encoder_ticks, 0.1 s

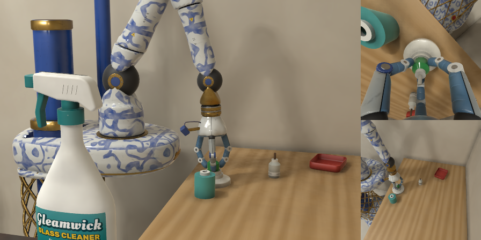R joints -4 20 -3 144 -3 13 -95, 348 3 858, 6 -2 -100, -17 98 -3, 34, tips 0 -25 146, 22 12 147, -21 12 146. Torso joints 545. Base. Camera 604 -1340 1285, -25 94 -21, 97 26 0
1999,2273,2019,3688,2014,2191,966,34,0,-25,146,22,12,147,-21,12,146,545,0,0,2048

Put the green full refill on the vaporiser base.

2005,2218,2023,3685,2013,2249,963,36,0,-26,146,23,13,147,-22,13,146,545,0,0,2048
